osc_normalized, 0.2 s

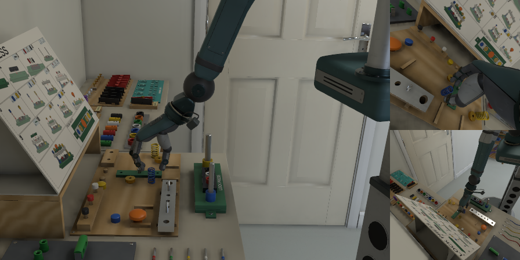R 241 563 50, 0 0 -100, 33 94 0, 35, tips 15 21 125, 24 71 125, 7 72 125. Base. Camera -768 759 558, 89 -27 -37, -28 -96 3

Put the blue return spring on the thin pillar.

[0.000, 0.003, -0.082, 0.000, 0.000, 0.000, 0.26, 0.000, 0.000, 0.000, 0.000, 0.000, 0.000, 0.000, 0.000, 0.000, 0.000, 0.000, 0.000]
